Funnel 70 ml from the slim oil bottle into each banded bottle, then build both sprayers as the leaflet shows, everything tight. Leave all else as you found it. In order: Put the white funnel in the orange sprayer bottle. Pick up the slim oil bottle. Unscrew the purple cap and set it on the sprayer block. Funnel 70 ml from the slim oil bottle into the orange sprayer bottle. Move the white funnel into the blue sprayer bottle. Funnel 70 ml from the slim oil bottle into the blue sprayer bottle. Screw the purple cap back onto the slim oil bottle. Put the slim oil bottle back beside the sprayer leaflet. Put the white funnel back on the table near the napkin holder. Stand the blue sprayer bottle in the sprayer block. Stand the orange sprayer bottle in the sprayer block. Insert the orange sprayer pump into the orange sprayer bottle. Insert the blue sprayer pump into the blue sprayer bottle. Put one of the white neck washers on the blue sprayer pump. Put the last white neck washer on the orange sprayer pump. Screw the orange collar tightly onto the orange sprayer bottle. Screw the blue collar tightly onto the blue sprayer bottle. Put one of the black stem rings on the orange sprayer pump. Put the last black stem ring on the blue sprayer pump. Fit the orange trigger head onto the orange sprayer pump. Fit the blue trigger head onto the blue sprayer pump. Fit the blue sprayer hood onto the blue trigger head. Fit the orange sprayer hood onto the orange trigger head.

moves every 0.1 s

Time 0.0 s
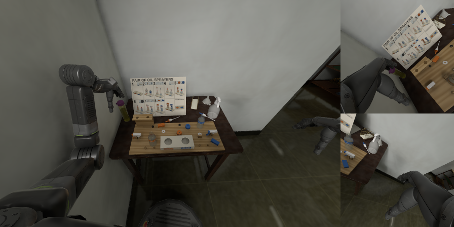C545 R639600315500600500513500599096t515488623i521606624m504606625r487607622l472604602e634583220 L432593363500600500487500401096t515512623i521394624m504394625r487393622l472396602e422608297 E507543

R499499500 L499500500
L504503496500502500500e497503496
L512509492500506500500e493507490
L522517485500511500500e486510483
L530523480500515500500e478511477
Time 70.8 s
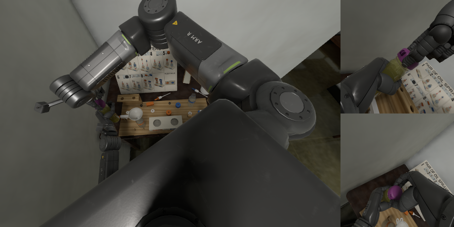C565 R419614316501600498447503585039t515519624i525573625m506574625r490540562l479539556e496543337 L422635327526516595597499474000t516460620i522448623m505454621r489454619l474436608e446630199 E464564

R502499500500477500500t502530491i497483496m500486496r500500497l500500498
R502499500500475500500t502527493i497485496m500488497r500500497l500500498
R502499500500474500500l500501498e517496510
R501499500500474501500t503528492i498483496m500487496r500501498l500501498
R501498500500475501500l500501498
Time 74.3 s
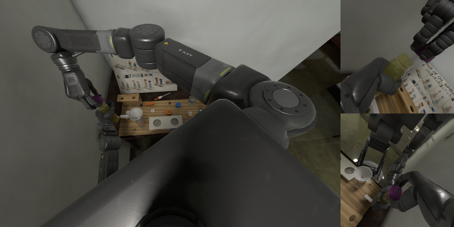C565 R423605316500600503526503403040t515519625i525573626m506574626r490543556l478542551e487555329 L422634327526516595597499474000t516460620i522448623m505454621r488453619l474436608e446629199 E464564

R547490499499494500500t501511498i499495499m500495498e544494536
R555495498499493500500t501510498
R557509499499493500500t501511498
R553523498499493500500t501514498i499493499m500494499
R551533498499494500500t502520496i499490498m500491498
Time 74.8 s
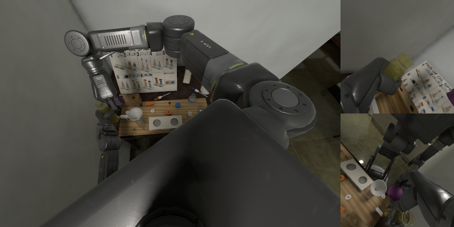C565 R447610315499600502537502407040t515519624i524573626m506574625r490543556l478542551e508557344 L422634327526516595597499474000t516460620i522448623m505454621r488453619l474436608e445629198 E464564

R549535498499494500500t502522496e541518514
R548536498499494499500t502520496e540515511
R548536498499493499500t502518496i498491498
R547537498499493500500t501516497i498492499m500493498
R545538498499494500500t501514497i498493498
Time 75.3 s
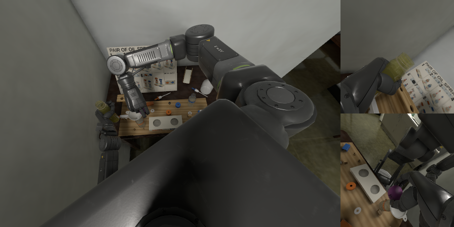C565 R470628315499600500546501411040t515519624i524574626m506575625r490543556l478542551e527566349 L422634327526516595597499474000t516460620i522448623m505454621r488453619l474436608e445629198 E464564

R543541498499495500500t501513498i499493499
R540544498499495500500
R536547498500495500500t501515497i499492499
R533548498500495500500
R531549498500496499500
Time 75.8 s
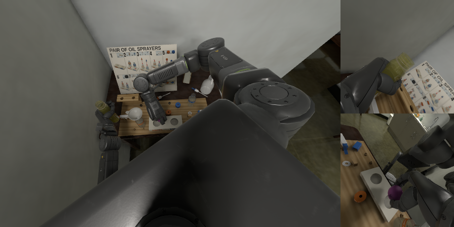C565 R489651314498600499554500416040t515519624i524573626m506574625r490543556l478542551e541576348 L422634327526516595597500474000t516460620i522448623m505454621r488453619l474436608e445629198 E464564

R527545499500497499500
R517536499500498500500
R507525500 L502499497499498503500
R500512499 L507498489495493510500
Rt501509499i499495499m500496499 L513498481490488518500e527500489
